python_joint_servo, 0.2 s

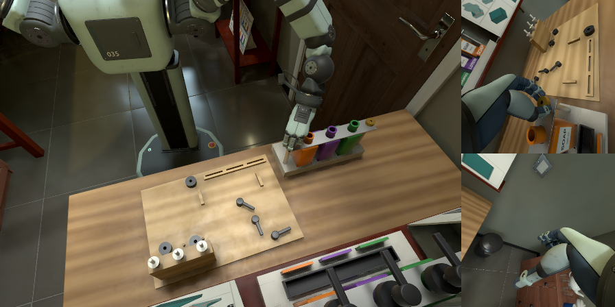R joints 169 36 40 88 78 -27 -37, 474 -329 1239, 1 1 -100, 96 -29 1, 81, tips 13 -10 103, 18 89 104, 3 90 105, -11 90 102. L joints 148 29 -52 107 -49 -18 -61, 404 453 935, -1 0 -100, -89 45 1, 19, tips 14 -23 104, 20 -54 104, 5 -55 105, -9 -34 50. Torso joints 697. Base. Camera 813 277 1536, -54 1 -84, 7 100 -3
right.servo_j([2.957, 0.634, 0.702, 1.538, 1.357, -0.467, -0.651])
right.gripper.move(0.081)
right.move_thumb(0.013, -0.010, 0.103)
right.move_index(0.018, 0.089, 0.104)
right.move_middle(0.003, 0.090, 0.105)
right.move_ring(-0.011, 0.090, 0.102)
left.servo_j([2.584, 0.500, -0.912, 1.861, -0.861, -0.319, -1.060])
left.gripper.move(0.019)
left.move_thumb(0.014, -0.023, 0.104)
left.move_index(0.020, -0.054, 0.104)
left.move_middle(0.005, -0.055, 0.105)
left.move_ring(-0.009, -0.034, 0.050)
torso.move(0.697)
base.move(0.000, 0.000, 0.000)

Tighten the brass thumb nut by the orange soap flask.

right.servo_j([2.955, 0.633, 0.701, 1.536, 1.356, -0.467, -0.653])
left.servo_j([2.481, 0.610, -0.833, 1.579, -1.033, -0.680, -1.271])
left.gripper.move(0.004)
left.move_thumb(0.013, -0.035, 0.101)
left.move_index(0.020, -0.053, 0.104)
left.move_middle(0.005, -0.051, 0.103)
left.move_ring(-0.009, -0.035, 0.048)
